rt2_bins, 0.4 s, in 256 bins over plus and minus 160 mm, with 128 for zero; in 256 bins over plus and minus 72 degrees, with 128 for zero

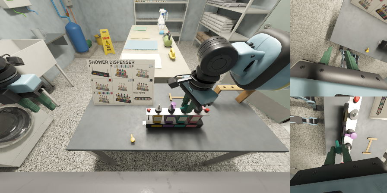R 408 -166 1018, 0 0 -100, 96 30 0, 21. L 382 358 1054, 1 -1 -100, 15 -99 1, 42. Base. Head 0 48. Camera 183 0 1333, 67 0 -74, 0 -100 0

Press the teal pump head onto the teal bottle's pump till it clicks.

0 149 114 129 128 129 196 254 128 128 128 128 128 128 157 128 128 128 128 128
